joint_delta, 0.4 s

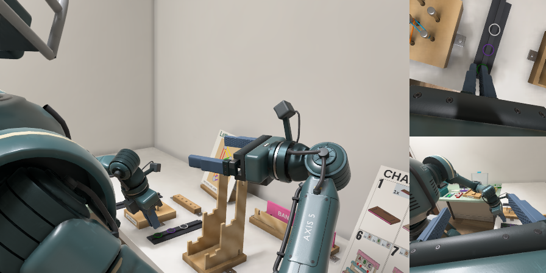R joints 42 30 -14 103 -52 87 -52, 391 -98 340, -32 95 -7, 94 32 9, 110. L joints 33 45 -48 125 -146 95 62, 429 200 47, 41 4 -91, 10 -99 1, 8. Torso joints 375. Base. Camera -9 -586 530, 59 77 -25, 80 -60 3

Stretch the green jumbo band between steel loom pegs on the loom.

R500500500499500500500500 L485492486465475462492501
